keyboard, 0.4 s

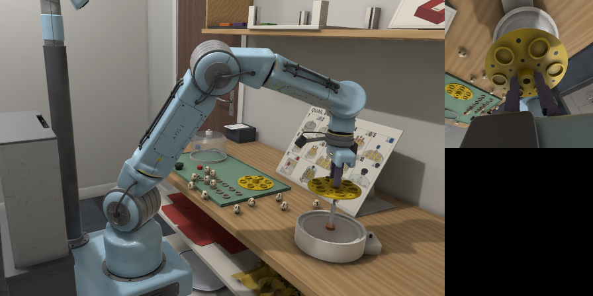R 296 328 843, 0 100 0, -3 0 -100, 24. Base. Camera 514, 1 30 96, 100 -4 0

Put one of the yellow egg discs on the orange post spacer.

> d3 f11 s6 x8
